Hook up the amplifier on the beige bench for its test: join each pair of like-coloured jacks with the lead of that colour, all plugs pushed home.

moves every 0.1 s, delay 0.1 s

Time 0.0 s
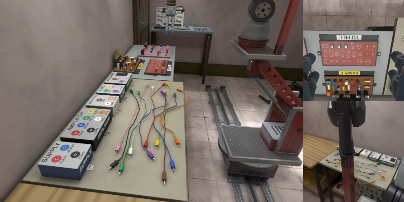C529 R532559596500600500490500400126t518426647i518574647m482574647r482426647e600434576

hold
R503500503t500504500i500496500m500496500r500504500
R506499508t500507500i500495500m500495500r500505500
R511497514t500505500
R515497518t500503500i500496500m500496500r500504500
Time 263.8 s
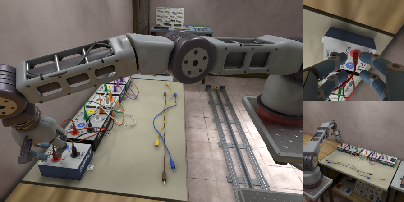C529 R430598357500592538403509478020t518482647i518518646m482518646r482482646e519535364

R512492509501487486500e497525503
R514492512501487485500t500502500i500499500m500499500r500501500e499510504
R515492514501487485500m500498500
R516493515501487485500t500509497i500487496m500487496r500513496
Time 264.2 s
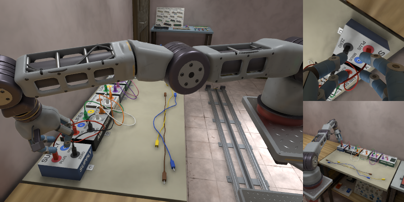C529 R436595361511591541412528461018t518484647i518518646m482518647r482483646e518539366

R518493517501487486500t500501500i500499500m500499500r500501500
R519494519501487486500t500500501i500500501m500499500r500501500
R520495521501487485500t500510496i500487494m500483493r500514494
R520496521500487485500t500500501i500501501m500498500r500499501
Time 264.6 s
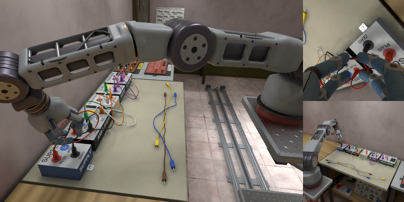C529 R443592369521587545429545447007t518488646i518512645m482516646r482489645e519525368

R521496523500487485500t500498501i500502501m500498500
R523495525501487485500r500491504
R524496527502487485500m500484497r500496502
R526496530502487485500m500470494r500499500
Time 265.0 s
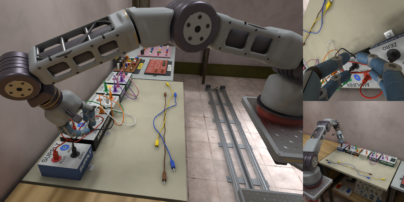C529 R451591378529582550451557435011t518487647i518513646m482548650r482486647e521515371

R528497533502488484500m500455492
R526498532501487485500m500475494
R525500530501487485500m500498500
R526499531501487485500m500506502
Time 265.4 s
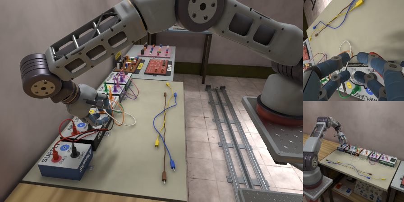C529 R463589391536574557476566429011t518486647i518513646m482508645r482486646e524504376

R526500532501487485500m500506502
R527500533501487486500
R527500535501487486500
R528501535501487486500
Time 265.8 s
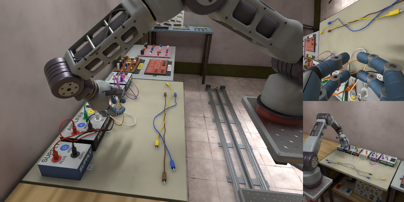C529 R474589405538565565504569428011t518486647i518513646m482514646r482486646e527496380

R528501536501487485500
R529502537501487485500
R529503538501487485500
R530502539501487486500
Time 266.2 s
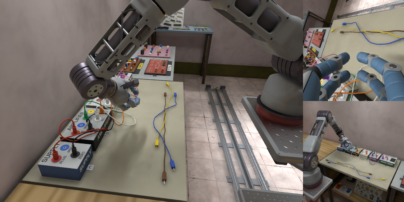C529 R485590421538556573531567432011t518486647i518513646m482514646r482486646e530490385

R531503539500487486500
R531504540500487486500
R531505541501487485500
R531506541501486485500
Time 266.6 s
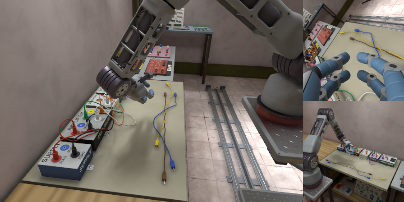C529 R498591437534548580556558441011t518486647i518513646m482514646r482486646e532485392

R531506541501486486500
R532507542501487486500
R532508542501487486500
R531509542501487485500
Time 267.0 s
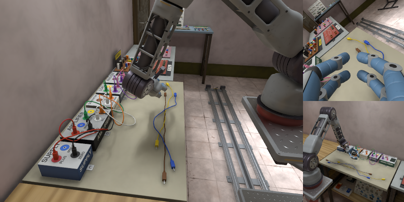C529 R511594455527541587577545455011t518486647i518513646m482514646r482486646e533483400

R531510541501487485500
R531511541501487486500
R530512540500487486500
R529514539500487486500
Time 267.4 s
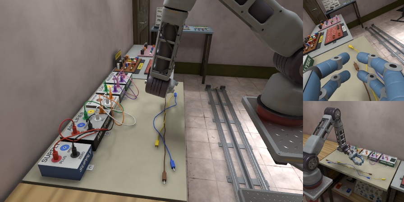C529 R523598472519536592591528471011t518486647i518514646m482514646r482486646e533484411

R526517537501487486500
R524518533501487486500
R518519526501488487500
R514518518501490489500
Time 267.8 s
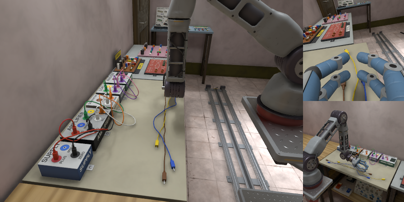C529 R532605485509532594599509488011t518486647i518514646m482514646r482486646e531491425

R508517511500492492500
R504513506500494494500
R501508502
hold
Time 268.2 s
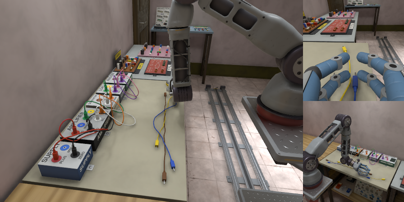C529 R535611489503531595600500497011t518486647i518514646m482514646r482486646e529497430

hold
hold
R500504498500498500500
R501508496500497500500
R502512495500497500500
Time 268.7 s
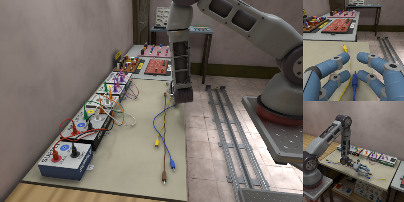C529 R535613488501531595600500499011t518486647i518514646m482514646r482486646e528499430

R501513497500497500500
R500514498
R500512500
R500509500
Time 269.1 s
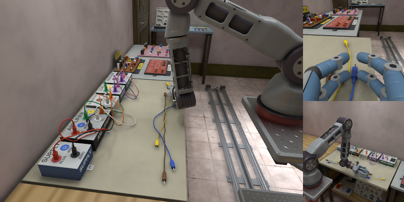C529 R535618487499531595600500501011t518486647i518514646m482514646r482486646e525505430

R501506500
R502504500
R502503500
R502502500
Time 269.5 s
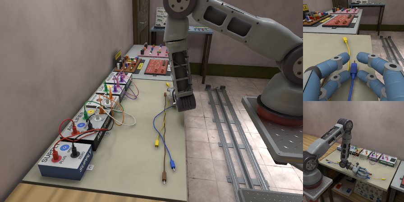C529 R535620487499531595600500501011t518486647i518514646m482514646r482486646e525507431

R502502500
R502503500
R500503500t500502500i500500501m500499500r500501500
R498502500t500505500i500496500m500495500r500500501
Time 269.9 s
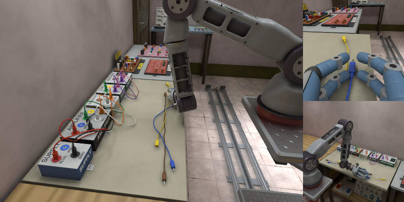C529 R536621487499531595600500501011t518487647i518514646m482514646r482486646e524508431

R497501500t500505500i500496500r500499500
Rt500505500i500495500m500495500r500499500
R498500500t500505500i500496500m500495500r500499500
Rt500505500i500495500m500494500
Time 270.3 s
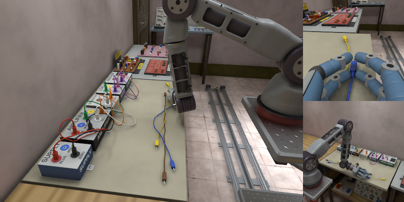C529 R535621487499531595600500501000t518493647i518509647m482510647r482487646e524508431

Rt500505500i500495500m500494499
Rt500506500i500494500m500493499
R500499501496500500500i500493499m500493499
R500497502492500500500i500492499m500498499
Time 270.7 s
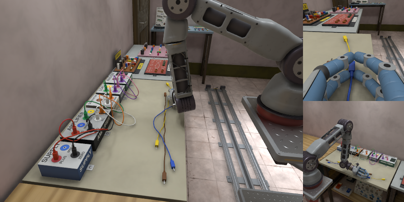C529 R535621487499533595600500501000t518496648i518508649m482506648r482485647e525507431

R500497502491500500500t500512494i500484492m500486493r500513495
R500498501492500500500t500523486i500468480m500471482r500530485
R500499501494500500500t500534475i500455463m500458466r500544470
R500499501t500536472i500451457m500455460r500547465
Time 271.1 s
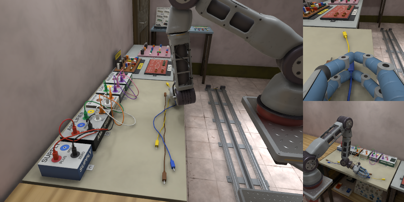C529 R535620487499543590600500502000t518498647i518507648m482503646r482487646e529499433

R501498501497500500500
R501495501497500500500
R500490499
R499486496499500500500r500546465
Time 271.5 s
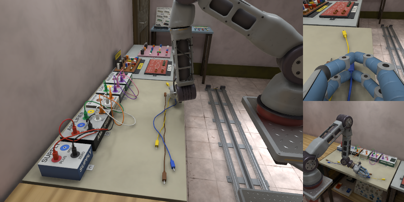C529 R535618487499546589600500501000t518498647i518507648m482503646r482487646e531495433

R496479492498501501500
R493474487496503502500
R486469478493505504500
R481468471491507506500
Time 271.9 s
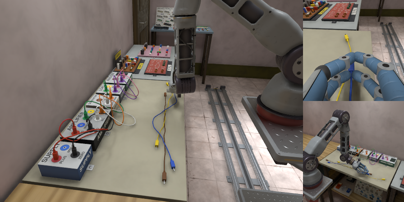C529 R532609482500551586600503498000t518498647i518507648m482503646r482487646e537482426

R475469466490507507500
R471472463489508507500
R469474461489508507500
R467477461489509507500
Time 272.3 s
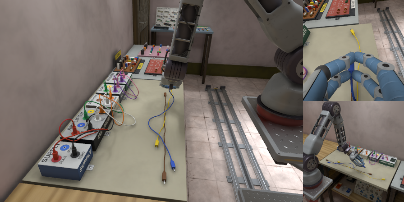C529 R521597467504563578598512486000t518498647i518507648m482503646r482487646e548468413

R466480461488509508500
R465481461487509508500
R464483462487509508500
R463485462487509508500
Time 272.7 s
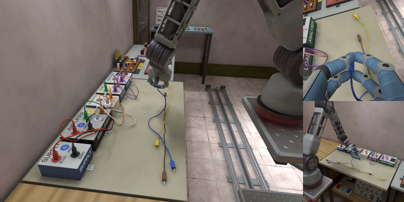C529 R507589451505576565594519471000t518498647i518507648m482503646r482487646e554462405

R462487462487509508500
R462488462487510509500
R461490464486510509500
R461491465486510509500
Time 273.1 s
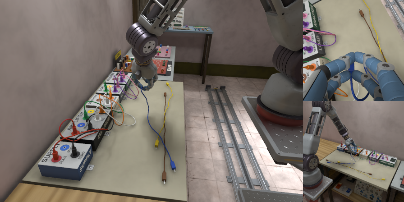C529 R491584435503587550586523455000t518498647i518507648m482503646r482487646e554461401

R461493467486510509500
R462495469486510509500
R463496471485510510500
R463498473485510510500
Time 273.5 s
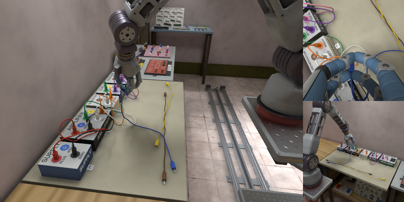C529 R475582421497595532576523439000t518498647i518507648m482503646r482487646e551464400

R464498476486510510500
R464500478486510509500
R465502480486510509500
R466504483486510509500
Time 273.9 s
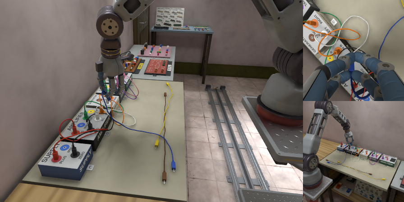C529 R460582411488598514563518425000t518498647i518507648m482503646r482487646e547468401

R467506486486510510500
R468507489486510510500
R470510492486510510500
R472511495486510509500
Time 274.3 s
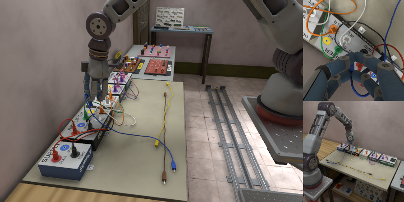C529 R447585405476597497550510414000t518498647i518507648m482503646r482487646e542473403

R476513499487509508500
R480513502489507507500
R484513504493505505500
R488512505496503503500
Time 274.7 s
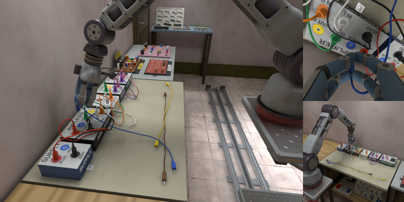C529 R438590406466593486540501408000t518498647i518507648m482503646r482487646e537479407

R493508503
hold
hold
R500499500
